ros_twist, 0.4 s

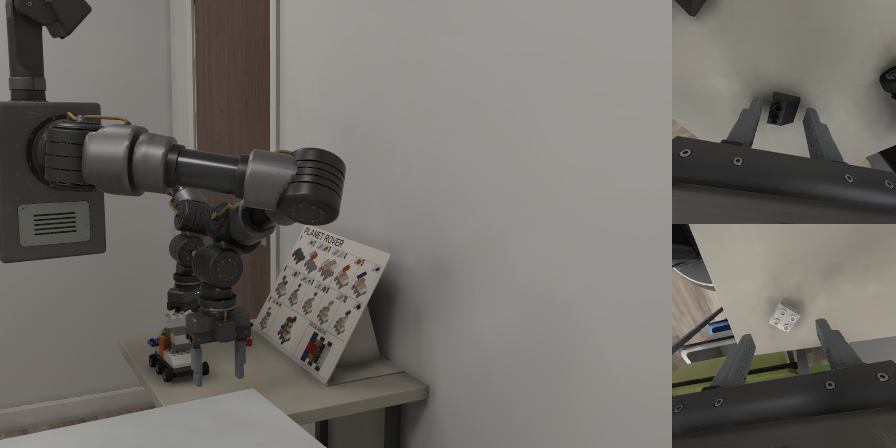R 299 -283 72, 0 0 -100, 100 -6 0, 71. L 405 107 22, -1 0 -100, -82 -57 0, 48. Base. Camera -252 -1456 571, 56 81 -16, 82 -57 1

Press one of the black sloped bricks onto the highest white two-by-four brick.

right_twist: {linear: {x: 0.000, y: 0.000, z: 0.000}, angular: {x: 0.00, y: 0.00, z: 0.00}}
right_gripper: {position: 0.071}
left_twist: {linear: {x: -0.001, y: 0.000, z: -0.013}, angular: {x: -0.01, y: -0.01, z: 0.00}}
left_gripper: {position: 0.048}
cmd_vel: {linear: {x: 0.000, y: 0.000}, angular: {z: 0.000}}
